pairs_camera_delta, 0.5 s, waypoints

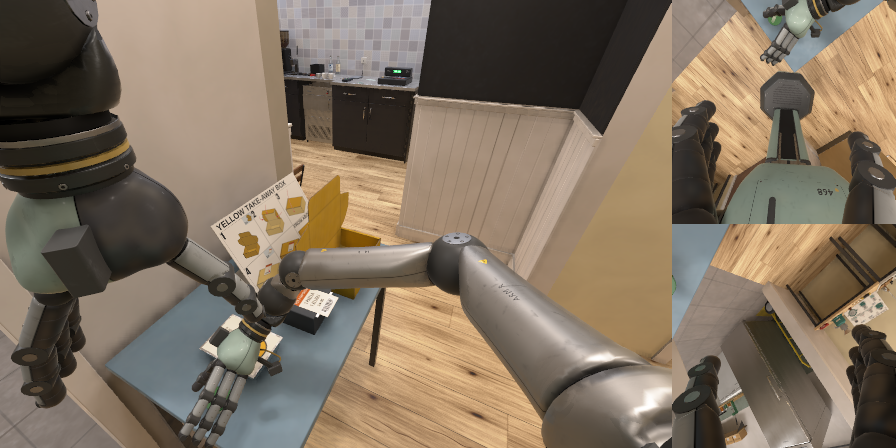R -247 330 527, -56 80 -24, 44 4 -90, 126, tips 0 -75 145, 23 74 147, 0 74 147, -23 74 147. L -149 93 249, 0 83 56, 93 -20 30, 126, tips 0 76 145, 23 -74 147, 0 -74 147, -23 -74 147. Base. Camera 733, 0 -83 -56

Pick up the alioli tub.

R: position x=-14 y=+13 z=+28 rotation rx=+21.8 ry=-1.7 rz=-14.9 thumb thumb_x=+0 thumb_y=+0 thumb_z=+0 index index_x=+0 index_y=+0 index_z=+0 middle middle_x=+0 middle_y=+0 middle_z=+0 ring ring_x=+0 ring_y=+0 ring_z=+0 | L: position x=+0 y=+0 z=+0 rotation rx=+0.1 ry=+0.0 rz=+0.0 | base forward=+0 left=+0 turn_left=+0.0
